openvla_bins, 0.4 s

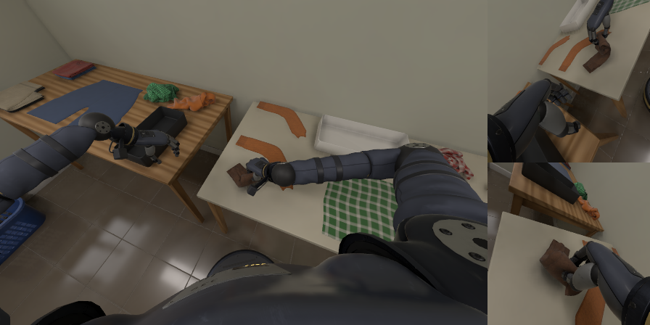R 37 62 682, -5 50 87, -57 -73 38, 6, tips 16 40 123, 16 62 125, 3 59 125, -13 55 122, -28 55 109. L -288 -21 614, 0 58 82, -82 47 -33, 50, tips 15 -14 124, 21 -79 126, 4 -79 125, -13 -79 122, -28 -82 109. Base. Head -12 55. Camera 1468, 0 -57 -82

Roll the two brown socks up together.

120 119 130 90 144 99 0 128 128 128 128 128 128 128 128 128 128 128 128 128 128 128 128 128 128 128 128 128 134 128 128 128 128 128 128 128 128 128 128 128 128 128 128 128 128 128 128 128 128
